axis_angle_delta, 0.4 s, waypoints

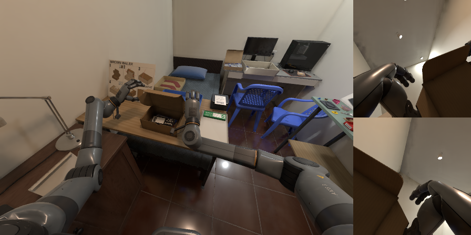R 657 -15 204, 95 -1 -31, 31 0 95, 67, tips 13 4 123, 27 88 125, 6 88 124, -16 88 121. L 730 272 205, 67 -68 -31, -21 23 -95, 68, tips 14 -4 123, 27 -88 125, 6 -88 124, -16 -88 121. Base. Head 5 42. Camera 133 7 555, 74 7 -67, 9 -100 0

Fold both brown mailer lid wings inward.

right position: 0.0 4.9 0.1; rotation: 0.06 1.00 0.01 3.7; gripper: 6.6; thumb: 0.6 0.1 0.1; index: 0.0 0.0 0.0; middle: 0.0 0.0 0.0; ring: 0.0 0.0 0.0
left position: -2.2 -4.1 0.0; rotation: 0.62 0.79 0.02 3.7; gripper: 6.5; thumb: 0.5 -0.2 0.0; index: 0.0 0.0 0.0; middle: 0.0 0.0 0.0; ring: 0.0 0.0 0.0
base: 0.0 0.0 0.0
